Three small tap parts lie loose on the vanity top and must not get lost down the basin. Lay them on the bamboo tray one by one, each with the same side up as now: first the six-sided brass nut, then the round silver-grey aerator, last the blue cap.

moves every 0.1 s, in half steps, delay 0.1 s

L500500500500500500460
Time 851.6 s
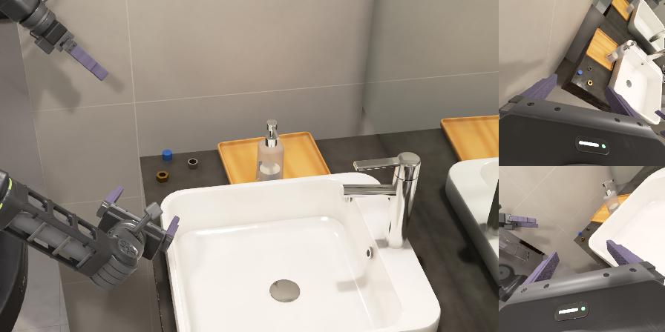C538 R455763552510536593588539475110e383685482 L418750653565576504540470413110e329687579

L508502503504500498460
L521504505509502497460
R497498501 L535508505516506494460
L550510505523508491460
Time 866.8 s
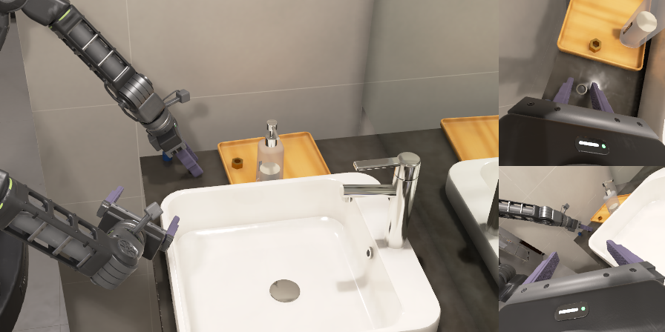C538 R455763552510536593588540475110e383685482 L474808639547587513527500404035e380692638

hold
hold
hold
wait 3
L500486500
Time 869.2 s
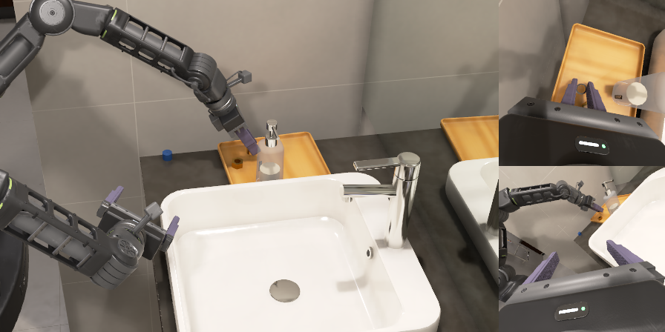C538 R455763552510536593588540475110e383685482 L509803652547587513527500404022e399709644

L498518499
L498510499500500500516
L497504501
L497502501
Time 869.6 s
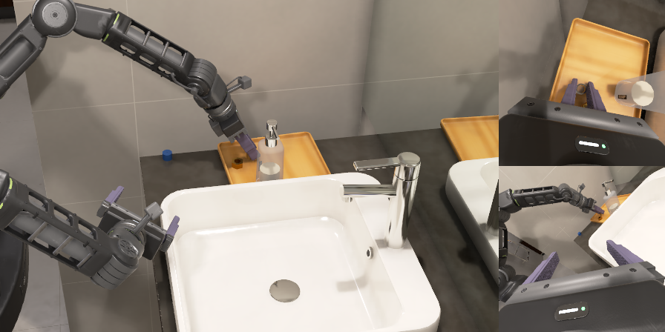C538 R455763552510536593588540475110e383685482 L508807652547587513527500404022e400710643

hold
hold
hold
hold
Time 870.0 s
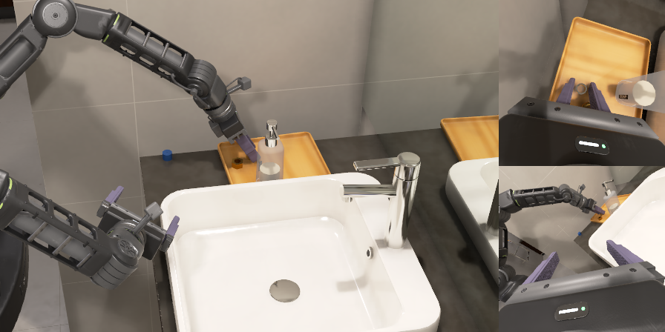C538 R455763552510536593588540475110e383685482 L508807652547587513527500404037e400710644

hold
hold
L496478499501500498510
L489460498
L465454498500500500500
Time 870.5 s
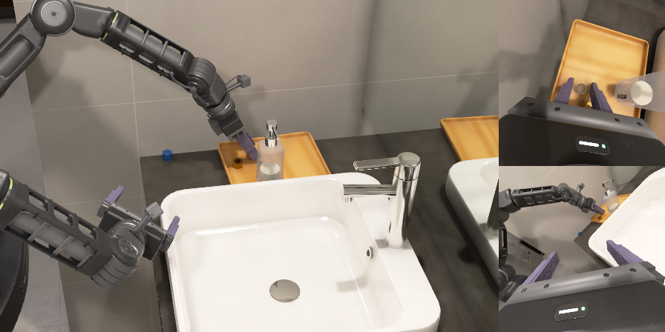C538 R455764552510536593588540475110e383685482 L508804652548587514527500404038e399709643

L441460498499500502500
L425472497499498502500
L417488497
L413496499499500504500
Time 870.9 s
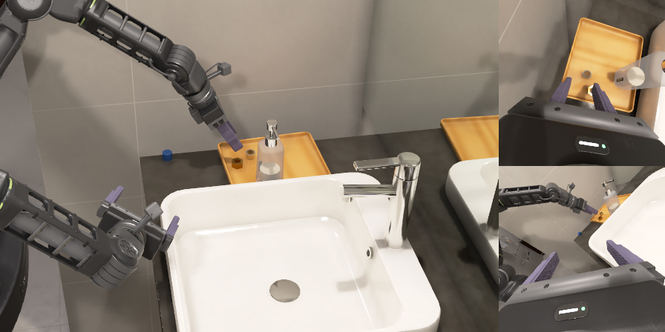C538 R455763552510536593588540475110e383685482 L497797651547587514528500404048e389700643

L410498497
L406500496
L403500497499498502500
L403500497498498503500
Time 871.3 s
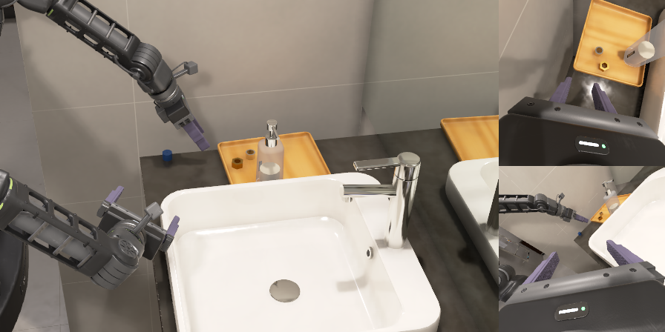C538 R455763552510536593588540475110e383685482 L475797651546588514528500404048e374692642

L407502497
L425504497
L446508497
L472510498
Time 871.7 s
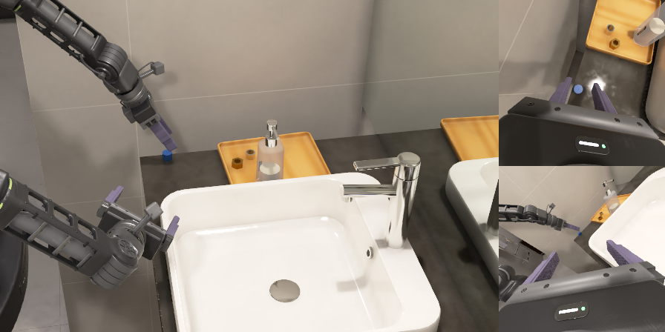C538 R455763552510536593588540475110e383685482 L457797650545588514529500404048e360686638

L491508499
L497504501
hold
hold
